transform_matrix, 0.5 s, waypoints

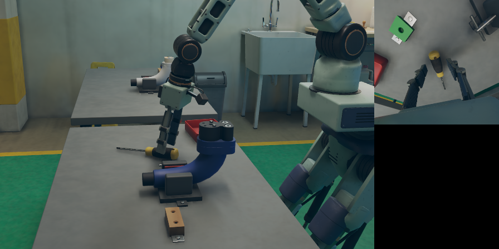R 540 19 50, 18 -11 -98, 49 87 -1, 62. Base. Camera 662 1175 476, -15 -94 -30, -99 15 2
matrix: -0.852 0.492 0.178 0.540 0.479 0.871 -0.111 0.019 -0.209 -0.010 -0.978 0.050; gripper: 0.062
base: 0.000 0.000 0.000

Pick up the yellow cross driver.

matrix: -0.852 0.491 0.180 0.543 0.478 0.871 -0.110 0.017 -0.211 -0.008 -0.977 0.027
